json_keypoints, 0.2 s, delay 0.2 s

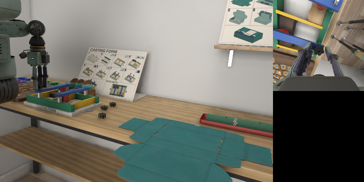R 489 103 956, 0 0 -100, -95 -31 0, 42. Base. Camera -207 -740 1173, 87 44 -22, 46 -89 6
{"arm": {"points": [488.7, 103.4, 1076.1, 518.4, 112.9, 956.2, 459.4, 93.8, 956.1]}, "base": [0.0, 0.0, 0.000]}

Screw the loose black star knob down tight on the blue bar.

{"arm": {"points": [489.3, 103.2, 1076.8, 498.4, 132.9, 956.8, 479.4, 73.8, 956.8]}, "base": [0.0, 0.1, 0.000]}
